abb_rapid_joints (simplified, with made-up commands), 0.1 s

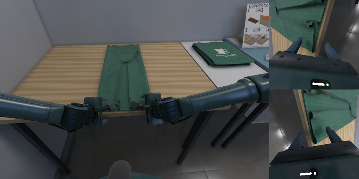R joints 87 38 -115 119 -156 58 13, 488 -85 14, 67 22 -71, 72 2 69, 79. L joints 94 36 -123 119 -156 55 19, 486 90 14, 66 -23 -71, -73 1 -68, 79. Torso joints 348. Base. Head -5 42. Camera 113 -7 463, 74 -7 -67, -9 -100 0
T_ROB_R: MoveAbsJ [86.8,37.5,-115.2,118.8,-155.8,58.2,12.5], v10, fine, tool0;
T_ROB_R: g_MoveTo 79.1;
T_ROB_L: MoveAbsJ [93.7,36.0,-123.1,119.4,-155.8,54.5,19.4], v10, fine, tool0;
T_ROB_L: g_MoveTo 79.1;
Set_torso [348.1];
Set_base [0.0,0.0,0.0];
Set_head [-5.1,42.0];

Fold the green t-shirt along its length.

T_ROB_R: MoveAbsJ [85.8,37.5,-115.5,117.8,-157.0,57.2,12.4], v50, fine, tool0;
T_ROB_L: MoveAbsJ [92.4,35.8,-123.2,118.0,-156.9,53.8,19.5], v60, fine, tool0;
